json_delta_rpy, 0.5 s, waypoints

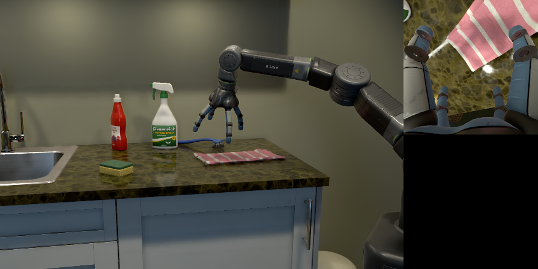R 683 -45 1035, 28 -14 -95, -78 53 -32, 150, tips 0 -86 147, 86 0 147, 0 86 146, -86 0 147. Camera -27 1061 1263, 57 -80 -19, -82 -58 0

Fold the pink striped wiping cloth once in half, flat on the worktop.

{"arm": {"position": {"x": -127.5, "y": 19.3, "z": 27.7}, "rotation": {"roll": 7.3, "pitch": 14.5, "yaw": 0.9}, "thumb": {"thumb_x": 0.0, "thumb_y": -0.3, "thumb_z": 0.0}, "index": {"index_x": 0.3, "index_y": 0.0, "index_z": 0.4}, "middle": {"middle_x": 0.0, "middle_y": 0.0, "middle_z": -0.1}, "ring": {"ring_x": -0.3, "ring_y": 0.0, "ring_z": 0.4}}}
